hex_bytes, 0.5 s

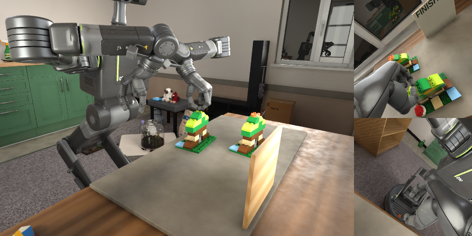R -133 192 690, 0 100 0, -84 0 54, 41, tips 15 19 124, 24 74 125, 6 75 125, -10 40 66, -21 39 60. L 82 236 815, 0 100 0, -84 0 54, 0, tips 18 -37 106, 19 -51 108, 6 -44 74, -10 -40 66, -21 -39 60. Base. Camera 1117, 0 31 95, 100 -1 0

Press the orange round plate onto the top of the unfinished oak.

80080080080080080092F8008008008008008008008008008008008008008008008247F67217FB7FD85CDCE7F58B28037DF71C804800800800800800800800800800800800800
